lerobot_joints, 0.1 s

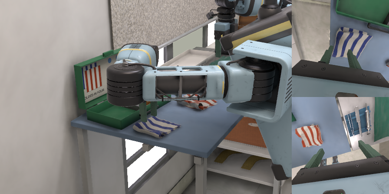R joints 126 69 -80 128 -75 103 -115, 373 -305 173, 0 -1 -100, -7 -100 1, 110. L joints 119 45 -95 117 92 -86 68, 437 180 66, 0 -1 -100, -7 -100 1, 46. Torso joints 421. Base. Camera -302 1310 668, 51 -78 -37, -84 -54 -4
{"right_j1.pos": 125.7, "right_j2.pos": 68.6, "right_j3.pos": -80.5, "right_j4.pos": 127.9, "right_j5.pos": -75.0, "right_j6.pos": 103.0, "right_j7.pos": -114.7, "right_grip.pos": 100, "left_j1.pos": 119.3, "left_j2.pos": 44.7, "left_j3.pos": -95.0, "left_j4.pos": 117.4, "left_j5.pos": 91.9, "left_j6.pos": -86.5, "left_j7.pos": 68.5, "left_grip.pos": 42, "t1.pos": 420.9, "forward.pos": 0.0, "left.pos": 0.0, "turn_left.pos": 0.0}

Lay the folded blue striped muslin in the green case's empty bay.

{"right_j1.pos": 125.7, "right_j2.pos": 68.5, "right_j3.pos": -80.5, "right_j4.pos": 127.9, "right_j5.pos": -75.0, "right_j6.pos": 103.0, "right_j7.pos": -114.6, "right_grip.pos": 100, "left_j1.pos": 118.8, "left_j2.pos": 44.8, "left_j3.pos": -95.3, "left_j4.pos": 117.8, "left_j5.pos": 90.8, "left_j6.pos": -86.0, "left_j7.pos": 68.3, "left_grip.pos": 42, "t1.pos": 420.9, "forward.pos": 0.1, "left.pos": 0.0, "turn_left.pos": 0.0}
